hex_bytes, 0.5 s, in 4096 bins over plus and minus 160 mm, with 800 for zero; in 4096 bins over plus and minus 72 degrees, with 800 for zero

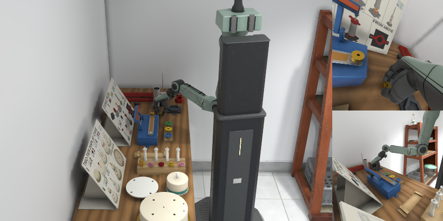R -31 1355 2461, 0 100 0, -81 0 59, 17, tips 20 39 148, 30 73 149, 8 76 149, -13 49 74. Base. Camera 1388, 0 48 88, 100 0 0

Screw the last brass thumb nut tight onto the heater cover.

A4574E41A7317EE673FAF7F579D8328048388167FD82F81E8008147B7800800800
